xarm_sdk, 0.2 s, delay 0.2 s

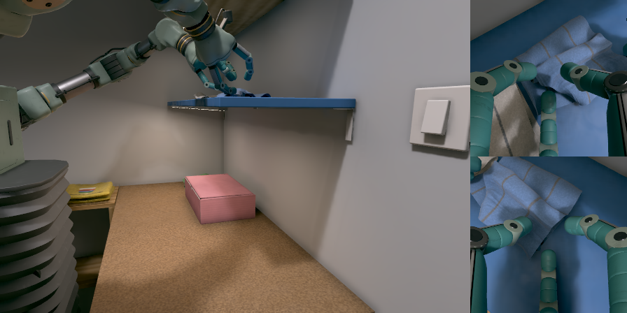R 647 -91 448, 63 47 -62, 27 -88 -39, 39, tips 0 -28 147, 24 13 147, -24 14 147. L 665 44 463, 64 -48 -60, -27 -87 40, 30, tips 0 22 146, 19 -11 146, -20 -12 146. Base. Camera 412 -808 385, 30 94 -17, 95 -31 1
right.set_servo_cartesian([647.0, -90.8, 447.6, -147.5, -43.0, -6.6])
right.set_gripper_position(231)
right.move_thumb(0.0, -27.6, 146.6)
right.move_index(23.6, 13.5, 146.8)
right.move_middle(-23.6, 13.5, 146.8)
left.set_servo_cartesian([665.2, 43.6, 462.8, 146.4, -43.8, 7.4])
left.set_gripper_position(177)
left.move_thumb(0.0, 22.5, 146.4)
left.move_index(19.2, -11.4, 146.2)
left.move_middle(-20.3, -11.8, 146.2)
base.move(0.0, 0.0, 0.0)

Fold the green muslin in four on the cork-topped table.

right.set_servo_cartesian([632.9, -92.2, 453.1, -148.8, -41.6, -7.5])
right.set_gripper_position(255)
right.move_thumb(0.0, -29.8, 146.6)
right.move_index(25.0, 14.7, 146.8)
right.move_middle(-25.1, 14.8, 146.8)
left.set_servo_cartesian([644.2, 45.8, 479.8, 143.5, -46.0, 11.5])
left.set_gripper_position(176)
left.move_thumb(0.0, 22.6, 146.3)
left.move_index(19.4, -11.4, 146.1)
left.move_middle(-20.3, -12.0, 146.2)
base.move(0.1, 0.0, 0.0)
